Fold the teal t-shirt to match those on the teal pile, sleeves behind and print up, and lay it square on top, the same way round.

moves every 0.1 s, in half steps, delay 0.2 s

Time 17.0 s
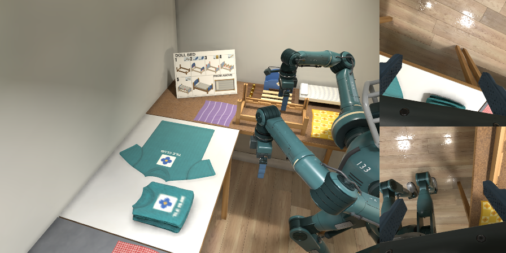C537 R601671528501600500514500599110e669634553 L560684438499600499486499401110e588640369

hold
R500496500 L500496500
R500484500e500484500 L500484500e500484500
R500468500e500468500 L500468500e500468500
R500456500e500458500 L500456500e500458500
R500448500e500454497 L500448500e501454501
R500452500e500456497 L500452500e501456501
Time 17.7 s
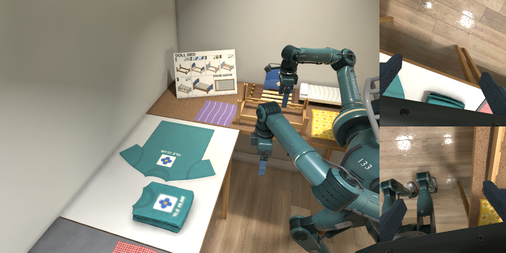C537 R601664528501600500514500599110e669629553 L560676438499600499486499401110e588635370

R500458500e500458500 L500458500e500460500
R500460500e500458500 L500460500e500460500
R500458500e500458500 L500458500e500458500
R500458500e500458500 L500458500e500458500
R500460500e500458500 L500460500e500458500
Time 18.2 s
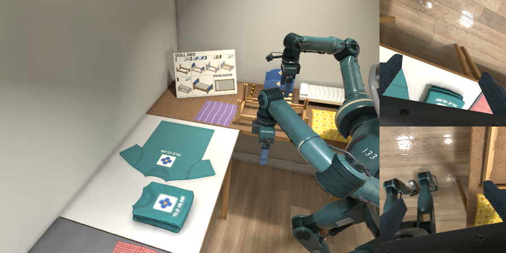C537 R601652528501600500514500599110e669617553 L560664438500600499486499401110e588623370

R500462500e500460500 L500462500e500458500
R500468500e500464503 L500468500e499462499
R500480500e500474506 L500480500e497472497
hold
hold
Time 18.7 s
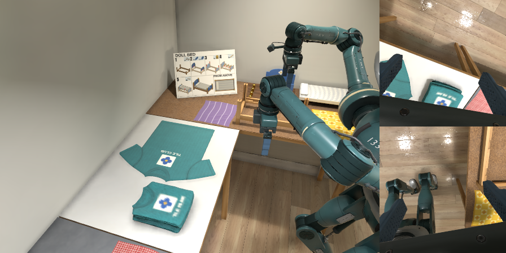C537 R601644528501600500514500599110e669607553 L560656438499600499486499401110e588613369

hold
hold
hold
B502500499
B509499498
B520497495
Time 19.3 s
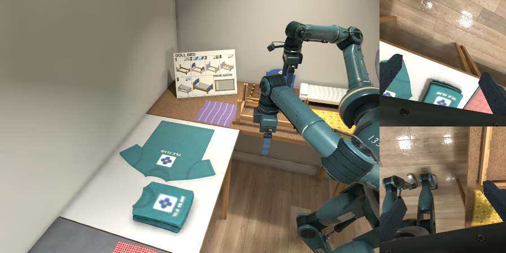C537 R601644528501600500514500599110e668607553 L560656438499600499486499401110e587613369

B531496492
B540495490
B548493488
B555492486
B561491484
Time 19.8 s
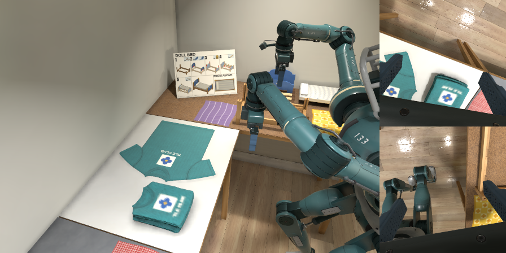C537 R587644535501600500517500599110e655607558 L543656446499600499483499401110e569613377

B565491484
B567491483
B568491483
B567490483
B564490483
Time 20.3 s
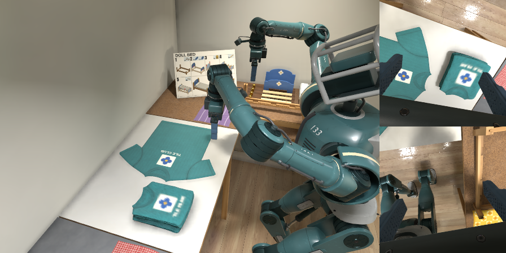C537 R562644548501600500522500598110e629607569 L514656463499600499478499402110e532613393

B560491484
B553493486
B546494488
B538495491
B529496493
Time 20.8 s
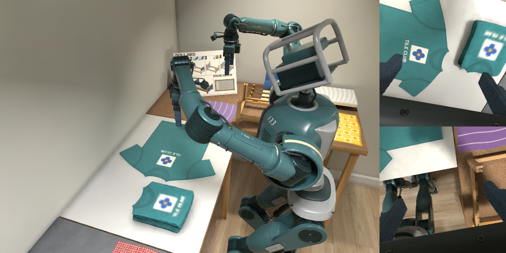C537 R536644565501600500528500596110e607607580 L482657483500600499472499404110e500613410

B518498495
B508499498
hold
hold
hold
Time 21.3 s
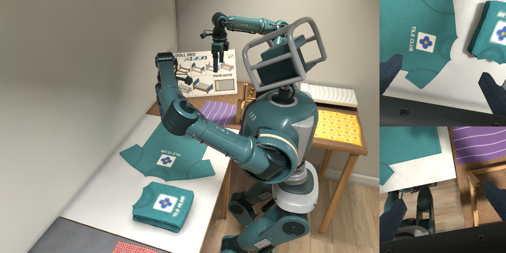C537 R530644569501600500529500596110e601607584 L475656488500600499471499404110e491613415

hold
hold
R501500501500502500500
R503502506500504500500
R507502513499510501500
R510504521497516503500e518510504
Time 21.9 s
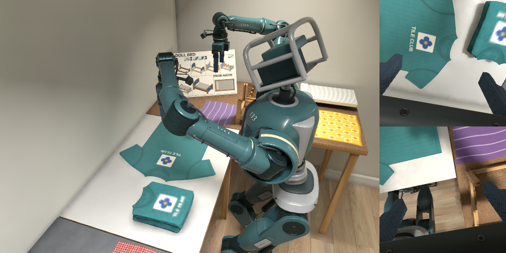C537 R530644570501600500530500595110e601607584 L475656488499600499471499404110e492613415

R513508527497522503500e524512504
R517510531496526504500e527518507
R519514535496530504500e531524508
R522518538494534506500e533528510
R524524541493538504500e535534510
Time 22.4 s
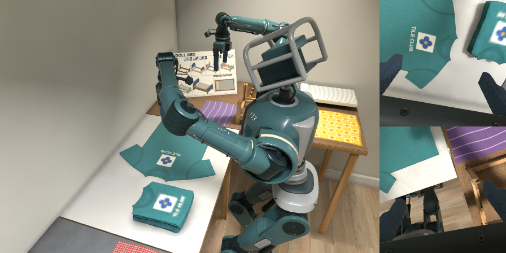C537 R533646576498600497547504588110e608612585 L475656488499600499471499404110e492613415

R524530541490542504500e535540512
R522538541487544504500e531546514
R520544537486542503500e528550514
R516550532484542502500e524556515
R509554525484542499500e514558517
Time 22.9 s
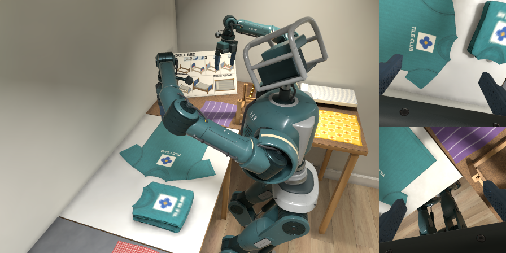C537 R540655588490599488578515561110e617623589 L475656488499600499471499404110e492613415

R502560516483542497500e509562517
R494564509482540496500e500562517
R486564500482538496500e495562517
R477564492483534495500e482562519
R469562483486530492500e473558519
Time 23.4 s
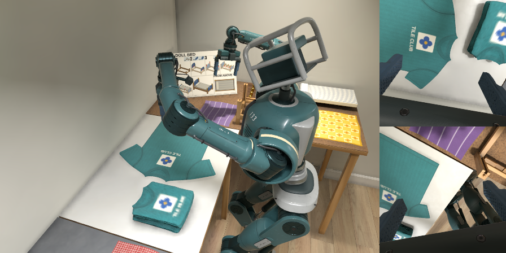C537 R539671591486596477595520525110e618640594 L475656488499600499471499404110e492613415

R463558478489526489500e462548519
R459552474491522489500e456544516
R457544469494520489500e453538513
R456540465497518489500e449528512 Le500496500
R454536464500516489500e446516509 Le501498501
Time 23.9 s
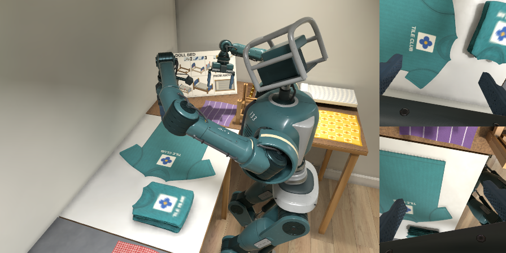C537 R530686585489595471599512500110e608653598 L475656488499600499471499404110e492613415

R453528465506516489500e444510509
R456522468508514489500e444502509
R462518471510514490500e448492505 Le501500501
R464512473513512493500e451488505
R469508478513512493500e455484500 Le500502500
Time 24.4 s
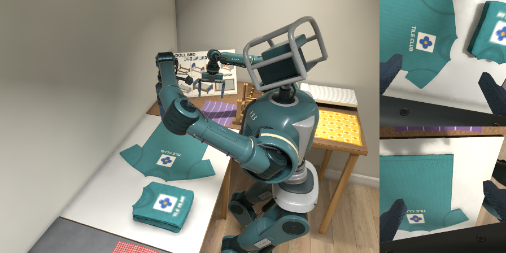C537 R519693576495597475599502488110e593655600 L475656488499600499471499404110e492612415

R473506482514512494500e460482498
R476504488516510496500e465478496
R482502490516508496500e472478497
R483500495514508497500e473476496
R487498496513508498500e479478496
